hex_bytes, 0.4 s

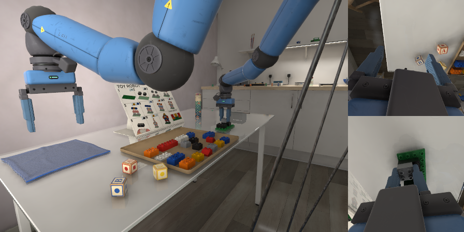R 293 232 1087, 0 100 0, 78 0 -63, 30. L -289 94 453, 0 100 0, 71 0 70, 94. Base. Camera 276, 0 19 98, 100 3 0

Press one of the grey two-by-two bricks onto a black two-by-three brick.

8017FB7FB8008008008F6800800800800800800000800800800
